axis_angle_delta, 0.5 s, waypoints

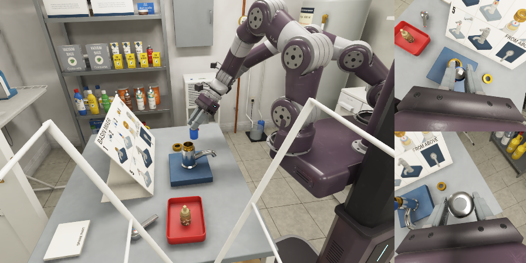R 554 250 227, 31 58 -75, 88 -47 0, 54. L 359 399 215, -6 65 -75, 100 10 0, 23. Base. Camera -393 651 643, 81 -29 -50, -35 -94 -3

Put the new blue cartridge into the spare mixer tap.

right position: 0.0 0.0 0.0; gripper: 4.5
left position: -1.4 3.1 -0.5; rotation: -0.11 0.12 0.99 0.5; gripper: 0.0
base: 0.0 0.0 0.0
